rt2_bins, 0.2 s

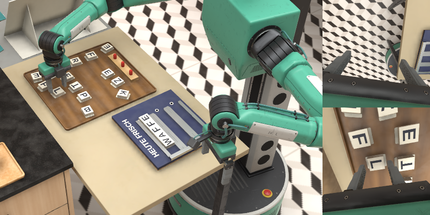R 729 -184 43, 0 1 -100, -96 -27 0, 49. L 453 530 252, -1 0 -100, 0 -100 0, 110. Base. Camera 1032 1350 1421, -32 -65 -69, -91 40 4

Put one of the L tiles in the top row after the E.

0 128 128 119 128 128 128 142 128 128 128 128 128 128 0 128 128 128
